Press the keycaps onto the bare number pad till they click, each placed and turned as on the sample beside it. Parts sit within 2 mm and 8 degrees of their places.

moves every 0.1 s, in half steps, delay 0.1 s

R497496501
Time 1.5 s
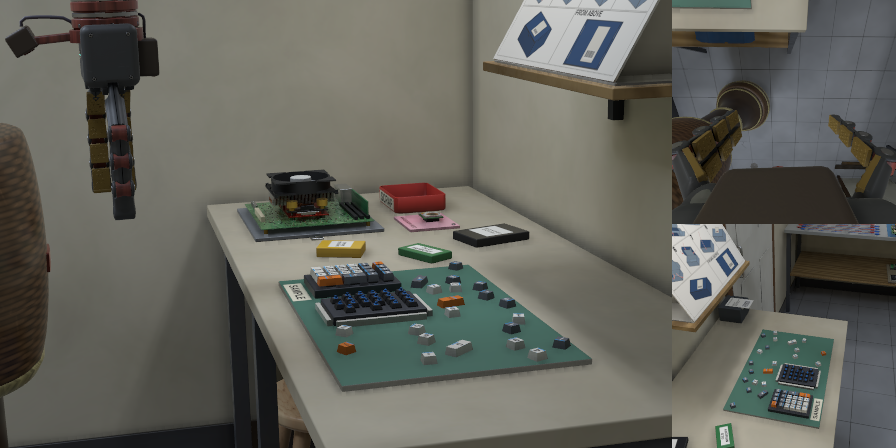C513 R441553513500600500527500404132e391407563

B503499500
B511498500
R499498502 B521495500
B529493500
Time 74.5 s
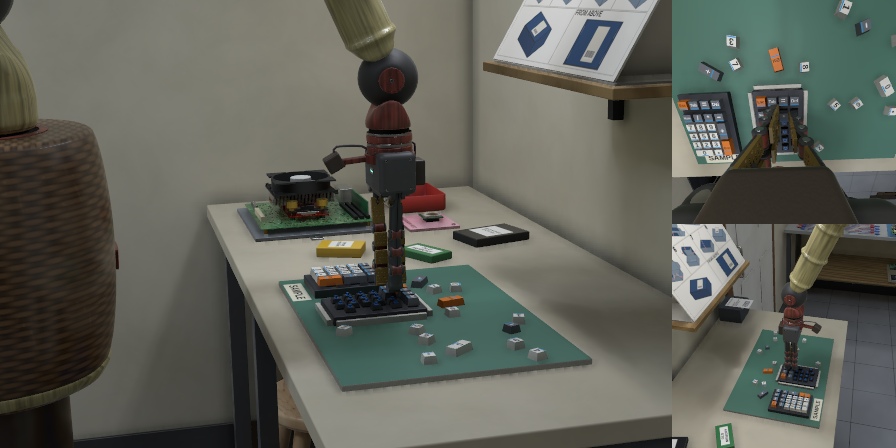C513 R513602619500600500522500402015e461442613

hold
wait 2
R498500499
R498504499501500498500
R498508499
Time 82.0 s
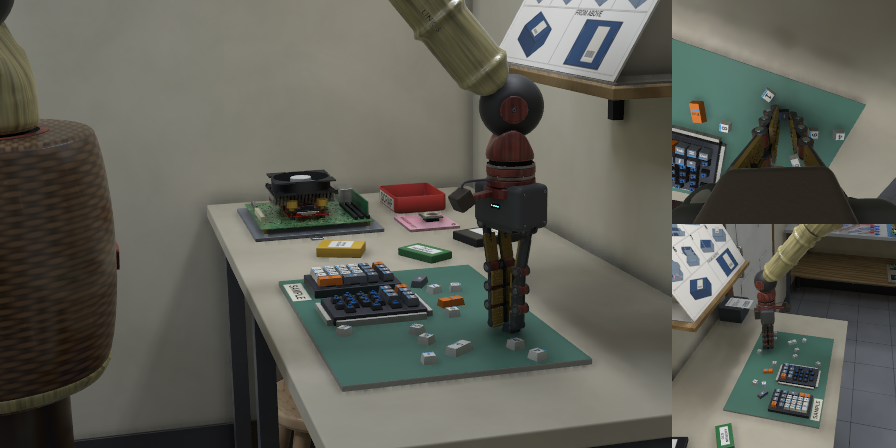C513 R551610595500600500555500417015e476466598

R410452547500430500500
R385460560500404500500
R379472562500392500500
R390488557499392502500
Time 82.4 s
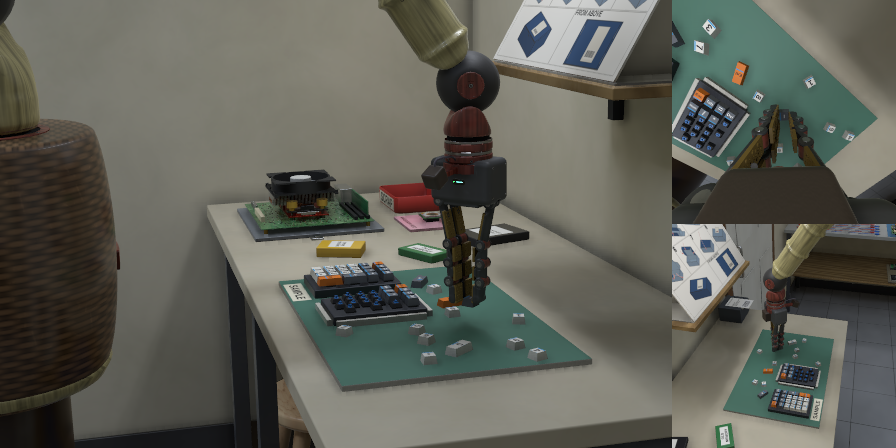C513 R536602603501600500586499448015e469451603

R411496546499402502500
R437504531499428502500
R459506520501456503500
R480504508501480503500
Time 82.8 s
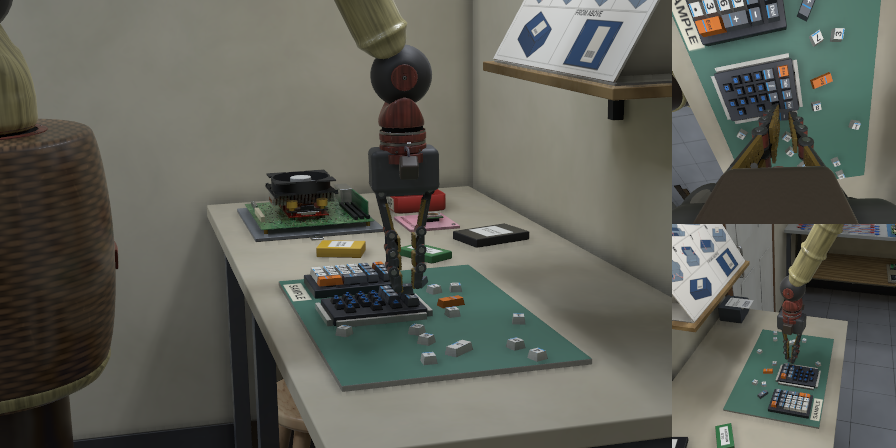C513 R516602613501600499599499516015e461442610

R491502501
hold
R498498499500500500500
hold
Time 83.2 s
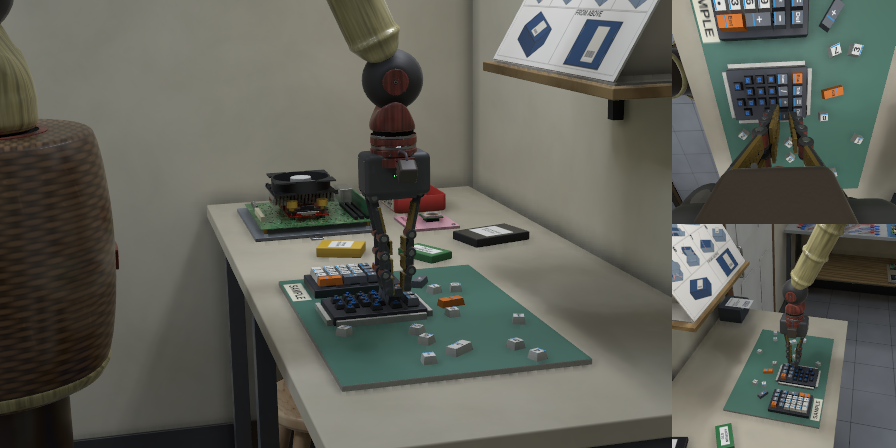C513 R514602614500600500598500522015e461443610

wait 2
R498500499
R498502499
R498506499
R500508500
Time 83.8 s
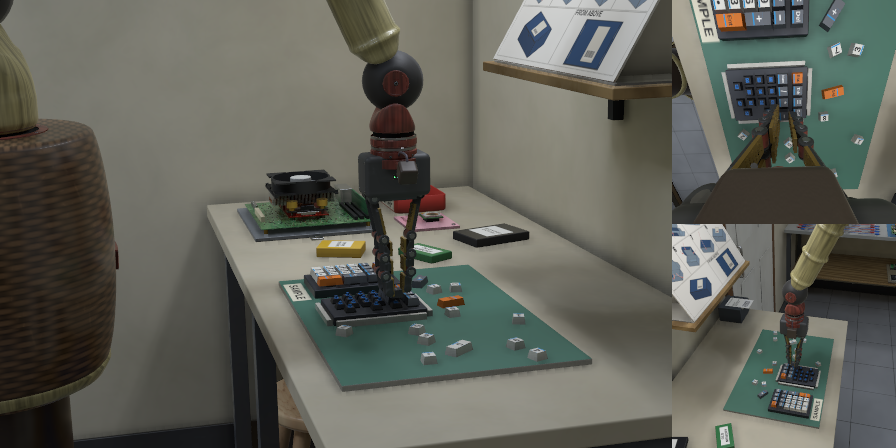C513 R514603614500600500598500522015e462443610

R498508499
R498506499
hold
hold
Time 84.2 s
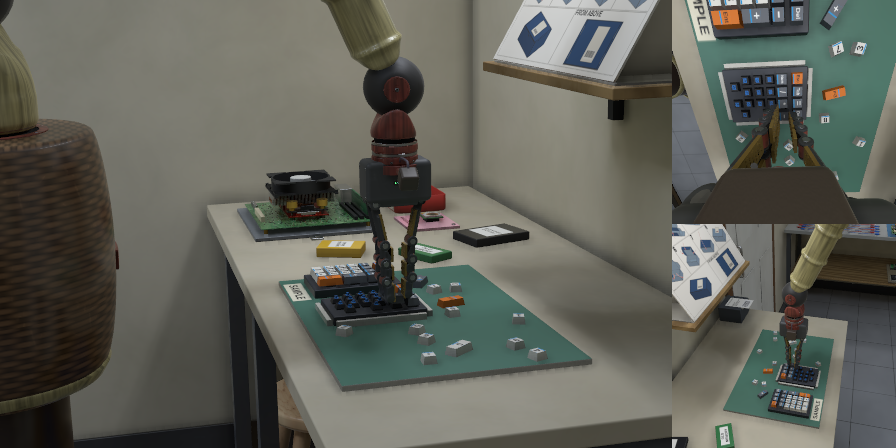C513 R515605614500600500598500522015e463445610

hold
R496498501500500500505
hold
hold
R498496499
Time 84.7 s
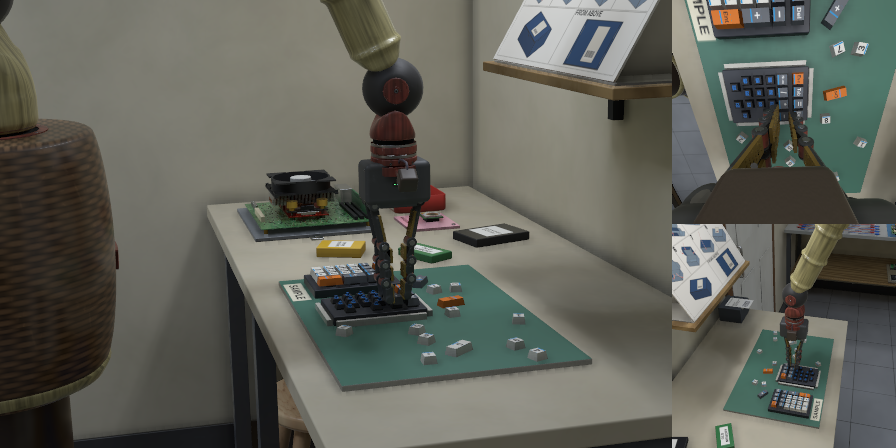C513 R514605614500600500598500522017e462445610

hold
hold
hold
R498494499
